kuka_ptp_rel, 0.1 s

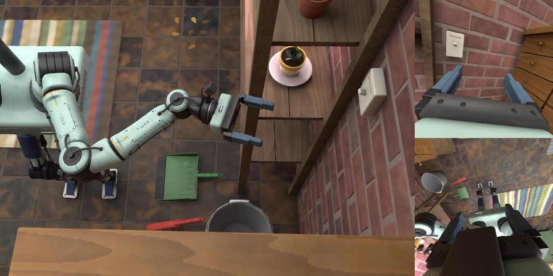R joints -50 33 -23 55 -3 107 29, 362 8 786, -14 0 -99, 0 -100 0, 94. L joints 14 76 -120 107 -6 -53 -82, 188 772 761, 30 95 12, 95 -30 0, 94. Torso joints 328. Camera 651 677 1727, -40 -4 -92, -3 100 -3

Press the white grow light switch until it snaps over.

END
